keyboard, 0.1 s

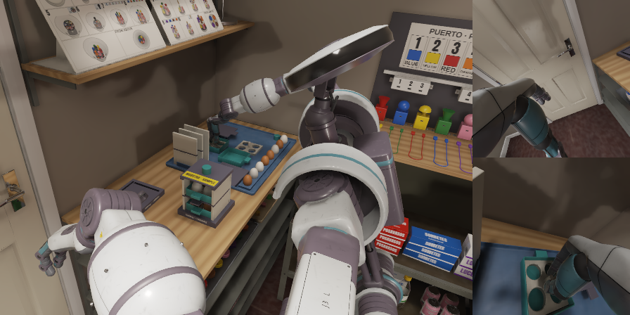R -73 880 1677, 1 100 4, -49 -3 87, 3, tips 21 40 153, 24 72 156, 9 56 79. L -304 627 534, -1 100 0, 96 1 -29, 119, tips 22 14 152, 30 -130 154, 6 -130 154. Base. Camera 931, 3 51 86, 100 -5 0

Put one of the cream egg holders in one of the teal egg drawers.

R> z13 thumb -1 -4 0 index -1 4 1 middle 0 1 2
